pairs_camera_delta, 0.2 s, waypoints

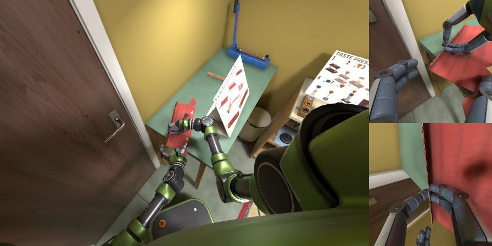R -84 46 944, -70 30 65, 70 47 54, 0, tips 0 -9 145, 12 5 145, -12 5 146. L -89 134 877, -47 -49 74, 88 -19 43, 120, tips 0 104 126, 12 -33 147, -12 -33 147. Base. Head -20 57. Camera 1660, 0 -54 -84

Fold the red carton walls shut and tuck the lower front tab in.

R: position x=+4 y=+3 z=+1 rotation rx=-0.3 ry=-0.1 rz=-0.2 thumb thumb_x=+0 thumb_y=-1 thumb_z=+0 index index_x=+0 index_y=+3 index_z=+0 middle middle_x=+0 middle_y=+3 middle_z=+0 | L: position x=-5 y=+9 z=+9 rotation rx=-2.2 ry=-4.8 rz=+2.1 grip=-15 thumb thumb_x=+0 thumb_y=-6 thumb_z=+5 index index_x=+0 index_y=+0 index_z=+0 middle middle_x=+0 middle_y=+0 middle_z=+0 | base forward=+0 left=+0 turn_left=+0.0 | head pan=-0.1 tilt=+0.0
